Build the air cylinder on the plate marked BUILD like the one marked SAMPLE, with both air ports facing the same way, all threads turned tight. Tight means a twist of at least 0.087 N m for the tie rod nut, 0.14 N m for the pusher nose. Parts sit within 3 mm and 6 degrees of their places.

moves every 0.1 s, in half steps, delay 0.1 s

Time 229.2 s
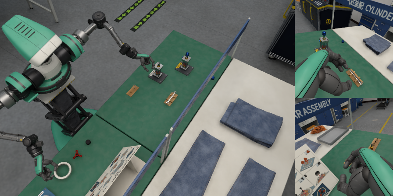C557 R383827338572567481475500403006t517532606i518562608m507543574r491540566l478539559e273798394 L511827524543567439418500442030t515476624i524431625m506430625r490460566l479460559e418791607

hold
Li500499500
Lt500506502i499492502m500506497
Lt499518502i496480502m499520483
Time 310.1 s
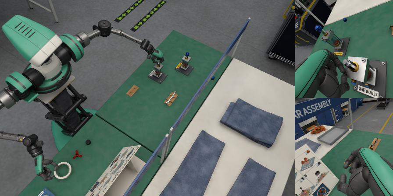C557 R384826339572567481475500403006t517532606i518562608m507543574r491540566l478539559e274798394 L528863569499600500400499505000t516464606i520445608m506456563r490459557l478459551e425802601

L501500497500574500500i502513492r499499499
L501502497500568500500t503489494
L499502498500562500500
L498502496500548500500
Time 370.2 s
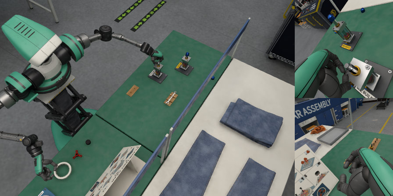C557 R383826339572567481475500403006t517532606i518562608m507543574r491540566l478539559e273797394 L527862569500600500408500461000t520465607i519445609m507455564r490457557l478459551e427813598

L499510494500508500500
hold
hold
L499510494499508503500
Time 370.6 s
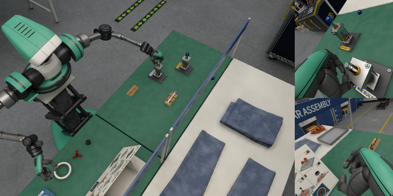C557 R383826339572567481475500403006t517532606i518562608m507543574r491540566l478539559e273797394 L527862569501600500407501464000t520465607i519445609m507455564r490457557l478459551e427812598

L499510494499516503500
L499510494501518502500e497482508
L499510494501518502500
L498510492501518502500
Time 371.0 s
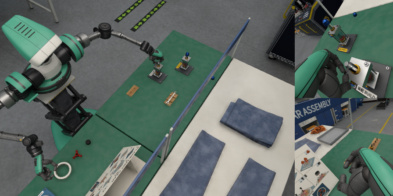C557 R383826339572567481475500403006t517532606i518562608m507543574r491540566l478539559e273798394 L528862569501600500404501473000t520465607i519445609m507455564r490457557l478459551e426810599

L498510492499518503500
L498510492499518503500t499479486i505522482m500499499r500500499l501499499
L496510493498518501500
L496510493500518500500
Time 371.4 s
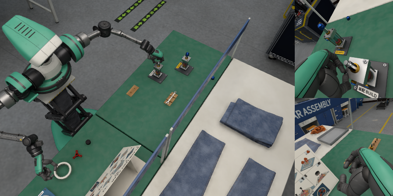C557 R383826339572567481475500403006t517532606i518562608m507543574r491540566l478539559e273798394 L528862569500600500401500485000t520465607i519445609m507455563r490457556l478458551e426807600

L496510493501516502500
L496510493501512502500
hold
hold
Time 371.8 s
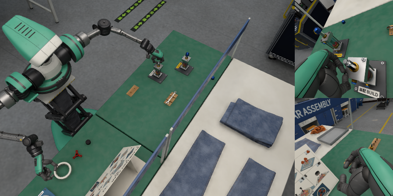C557 R383826339572567481475500403006t517532606i518562608m507543574r491540566l478539559e273798394 L528862569501600501400501495000t519465607i519445609m507454563r490457556l478458550e426803601

L498504496499496503500t499484490i504518487
L498500501499488503500t499494497i501507496
L498496501500482500500t500501500i500499500
L498492501500476500500
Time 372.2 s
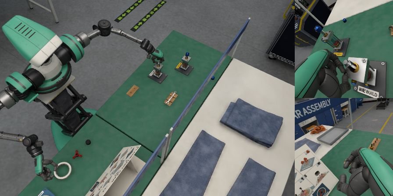C557 R383827338572567481475500403006t517532606i518562608m507543574r491540566l478539559e273798394 L528862569500600500401500489001t519465607i519445609m507454563r490457556l478458550e426804601

L497492499500464500500t501502500i500497500
L497498499500456500500t500504500i499493500m500501502r500501502l500501501
L500506500500456500500t499504499i499493499m500502506r500502504l500501503
L500508500502460499500t499502499m500502507r500501503l501502506
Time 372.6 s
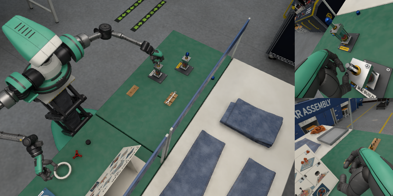C557 R383826338572567481475500403006t517532606i518562608m507543574r491540566l478539559e273798394 L527861569500600499407500462006t519468607i518440609m507455564r490458557l478459551e427811599

L499506498502476499500t499500500m499501507r500501506l500501504
Lm499500506r500501505
Lr500500504l500500502
Lr500500502
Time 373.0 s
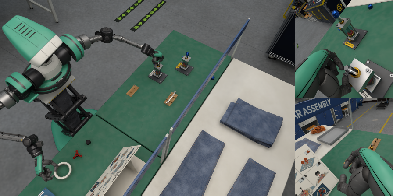C557 R383826338572567481475500403006t517532606i518562608m507543574r491540566l478539559e273798394 L527862569500600500414500449007t518469607i518437608m506457572r490459563l478460556e429816595

Lr500500502
Lm500500501l500500502
hold
L498502501r500500501
hold
Ll501501501
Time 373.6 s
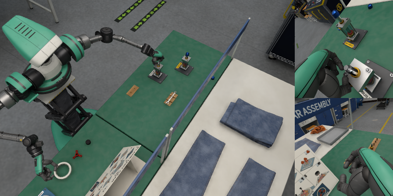C557 R383827338572567481475500403006t517532606i518562608m507543574r491540566l478539559e273798394 L527863569500600500414500449007t518469607i518437608m506457574r490459566l478460559e429816595

hold
hold
L500478500
L500458500
L500446500
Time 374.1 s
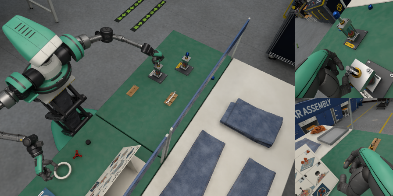C557 R383827338572567481475500403006t517532606i518562608m507543574r491540566l478539559e273798394 L527860569500600500414500449007t518469607i518437608m506457574r490459566l479461560e429816595

L498444496498500501500
L494444488495500498500
L490448476487498493500
L484456463481498489500
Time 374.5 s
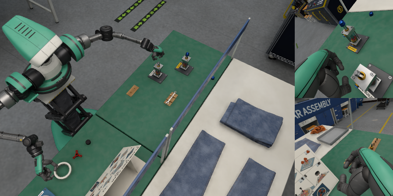C557 R383827338572567481475500403006t517532606i518562608m507543574r491540566l478539559e273798394 L526847566503600496414500449007t518469607i518437608m506457574r490459566l479461560e429811597

L477466451475498486500
L476474445475498486500e479468524
L479478446478498487500e486524507
L479478450475498486500e487556500
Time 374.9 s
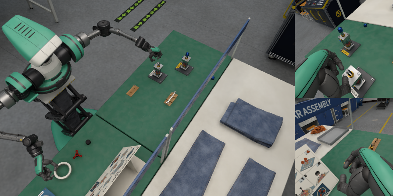C557 R383826338572567481475500403006t517532606i518562608m507543574r491540566l478539559e273798394 L522841556512597481415500447007t518469607i518437608m506457574r490459566l479461560e426805601

L477478446472496485500
L475474443471496483500
L474472439470498481500
L474474439470498481500
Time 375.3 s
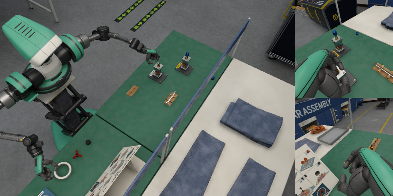C557 R383827338572567481475500403006t517532606i518562608m507543574r491540566l478539559e273798394 L517834541526588460416500445007t518469607i518437608m506457574r490459566l479461560e421820600

L474474439472496480500
L475476443473496482500
L478480448477498485500e492528493
L483484457480500488500e495520494
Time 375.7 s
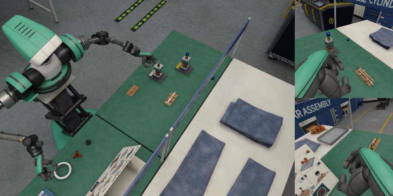C557 R383827338572567481475500403006t517532606i518562608m507543574r491540566l478539559e273798394 L513829530538575446418500443007t518469607i518437608m506457574r490459566l479461560e419827599

L487488466484500490500e495516494
L491490478490500494500
L495496491496500497500
hold
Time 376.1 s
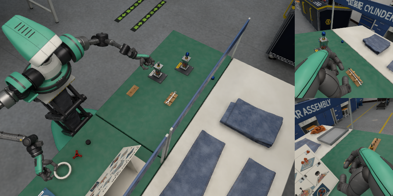C557 R383826338572567481475500403006t517532606i518562608m507543574r491540566l478539559e273797394 L511826523542567439418500443007t518469607i518437608m506457574r490459566l479461560e419830597

hold
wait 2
B499503499
B499507498
B498511497
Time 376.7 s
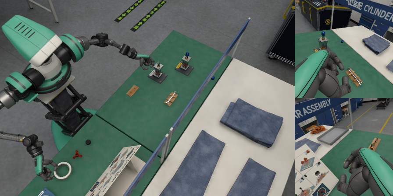C557 R383827339572567481475500403006t517532606i518562608m507543574r491540566l478539559e274798396 L511826523542567439418500443007t518469607i518437608m506457574r490459566l479461560e419830598

B497514496
B497518495
B496522494
B495525493
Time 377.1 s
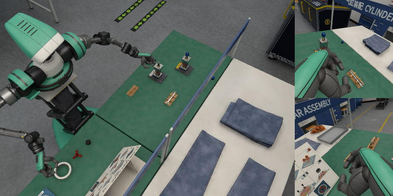C557 R384827344571567481474500404006t517532606i518562608m507543574r491540566l478539559e275798401 L514827527542567439417500444007t518469607i518437608m506457574r490459566l479461560e422830602

B495528492
B495531492
B494535491
B493538489
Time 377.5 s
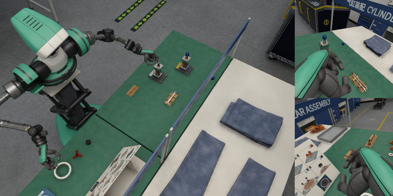C557 R386827355571567479471500404006t517532606i518562608m507543574r491540566l478539559e279798418 L520827535540567438416500446007t518469607i518437608m506457574r490459566l479461560e432830614

B492540488
B492542488
B492545488
B492548487
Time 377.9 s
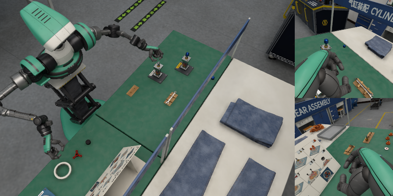C557 R387826368570567477468500405006t517532606i518562608m507543574r491540566l478539559e282798432 L527827544538567436414500449007t518469607i518437608m506457574r490459566l479461560e441830624

B491550486
B491552486
B490553485
B490554485
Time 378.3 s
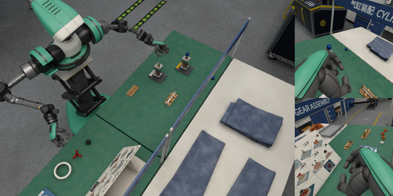C557 R391827386569567474464500407006t517532606i518562608m507543574r491540566l478539559e288798454 L538827556535567435412500452007t518469607i518437608m506457574r490459566l479461560e455830640

B490556484
B490557484
B490557484
B490558484
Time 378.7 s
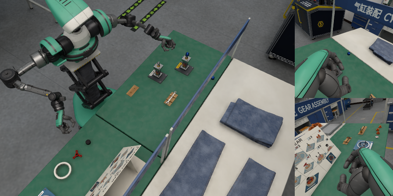C557 R397827409568567470459500409006t517532606i518562608m507543574r491540566l478539559e299798485 L553827570532567433410500457007t518469607i518437608m506457574r490459566l479461560e476830661

B490558484
B490558484
B490558484
B490557484
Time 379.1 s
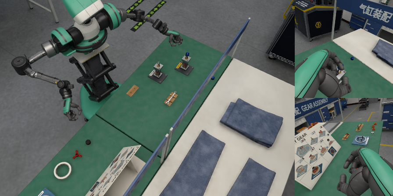C557 R403826430566567467455500411006t517532606i518562608m507543574r491540566l478539559e309798511 L567827583528567432408500461007t518469607i518437608m506457574r490459566l479461560e495830677

B490556484
B490555485
B490554485
B490553485
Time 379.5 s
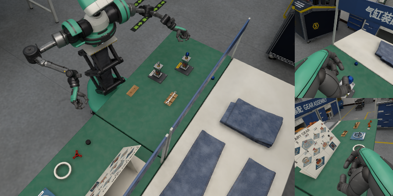C557 R410826449564567464451500413006t517532606i518562608m507543574r491540566l478539559e320798534 L581827595525567430406500466007t518469607i518437608m506457574r490459566l479461560e513830692

B491551486
B492549487
B492547487
B492545487
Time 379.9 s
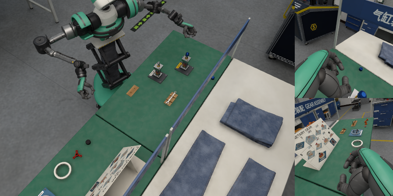C557 R417826466563567461447500415006t517532606i518562608m507543574r491540566l478539559e330798555 L594827604522567429405500470007t518469607i518437608m506457574r490459566l479461560e530830704

B492542488
B493539489
B493537490
B494534491
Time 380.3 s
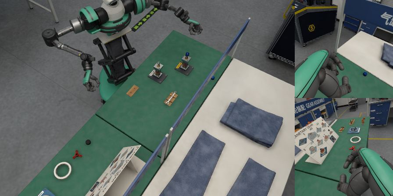C557 R423826479561567459444500417006t517532606i518562608m507543574r491540566l478539559e337798568 L604827611520567429404500473007t518469607i518437608m506457574r490459566l479461560e541830711

B494531492
B495527492
B496524493
B496520494
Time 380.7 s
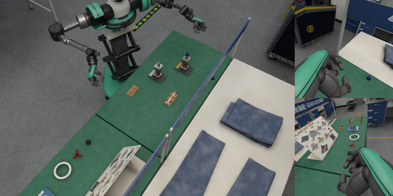C557 R428826489560567457442500418006t517532606i518562608m507543574r491540566l478539559e345798580 L613827617518567428403500476007t518469607i518437608m506457574r490459566l479461560e552830719

B497516496
B498513497
B498510497
B498506498
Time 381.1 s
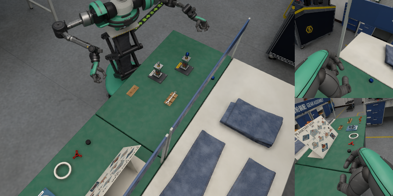C557 R431826495560567456441500419006t517532606i518562608m507543574r491540566l478539559e349798587 L617827620517567428403500477007t518469607i518437608m506457574r490459566l479461560e559830722

hold
hold
hold
hold
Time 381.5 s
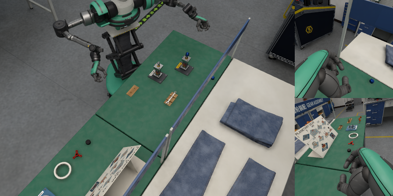C557 R431826496560567456441500419006t517532606i518562608m507543574r491540566l478539559e350798589 L618827620517567428403500477007t518469607i518437608m506457574r490459566l479461560e560830723

hold
hold
hold
hold
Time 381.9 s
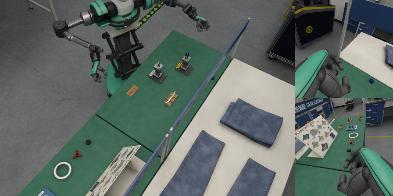C557 R431826496560567456441500419006t517532606i518562608m507543574r491540566l478539559e350798589 L618827620517567428403500477007t518469607i518437608m506457574r490459566l479461560e560830723

hold
R500498500 L500498500
Re500506500 Le504504498
Re500514500 Le505508497
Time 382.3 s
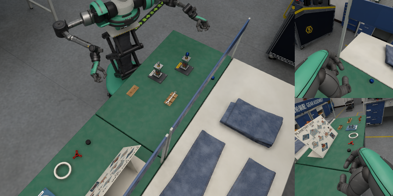C557 R431826496560567456441500419006t517532606i518562608m507543574r491540566l478539559e350798589 L618826620517567428403500477007t518469607i518437608m506457574r490459566l479461560e560830723

R500500500e500522500 L500498500e507514496
Re500524500 Le511516495
R500496500e502530499 Le512520494
Re501536497 Le513522491
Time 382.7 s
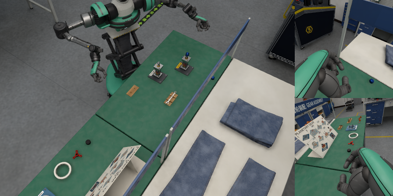C557 R431827496560567456441500420006t517532606i518562608m507543574r491540566l478539559e350803588 L618827620517567428403500477007t518469607i518437608m506457574r490459566l479461560e562834722

Re503540496 Le515522490
Re503542496 Le517524489
Re504544494 Le517526489
Re505544493 Le517524489
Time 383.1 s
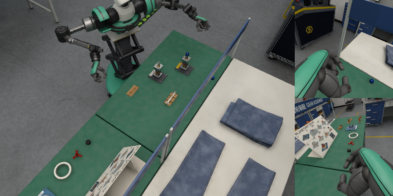C557 R431826496560567456441500420006t517532606i518562608m507543574r491540566l478539559e351810588 L618827620517567428403500477007t518469607i518437608m506457574r490459566l479461560e565838720

Re505544493 Le517522489
Re506542490 Le517522489
R500498500e506540490 L500498500e517520489
R500500500e506536490 Le513518491
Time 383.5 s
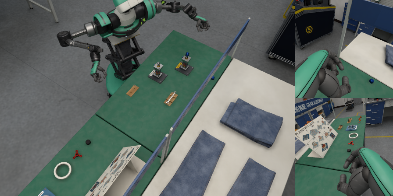C557 R431826496560567456441500420006t517532606i518562608m507543574r491540566l478539559e352819586 L618826620517567428403500477007t518469607i518437608m506457574r490459566l479461560e568843718

Re506532490 L500500500e512516492
R500498500e505526493 Le508512494
R500504500e504520494 L500504500e506510495
Re503510496 Le504506498
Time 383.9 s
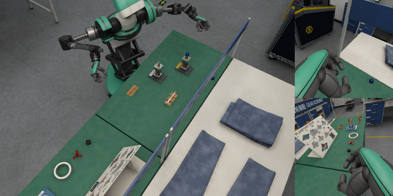C557 R431826496560567456441500420006t517532606i518562608m507543574r491540566l478539559e353827583 L618827620517567428403500477007t518469607i518437608m506457574r490459566l479461560e571847716

hold
hold
hold
hold
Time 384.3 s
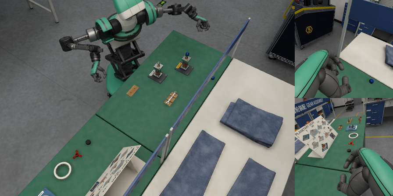C557 R431826496560567456441500420006t517532606i518562608m507543574r491540566l478539559e354828583 L618826620517567428403500477007t518469607i518437608m506457574r490459566l479461560e571847716

hold
R509504504501494502500
R519506511500486504500
R528506515502480508500
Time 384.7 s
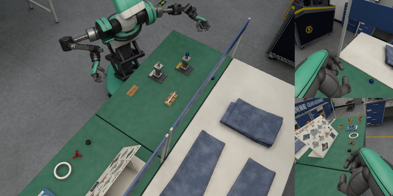C557 R432827496560568457442500419006t517532606i518562608m507543574r491540566l478539559e354828583 L618827620517567428403500477007t518469607i518437608m506457574r490459566l479461560e571847716

R536506518503474510500
R544508520503470510500
R548510523503466510500 L500500500
R548510525504464512500
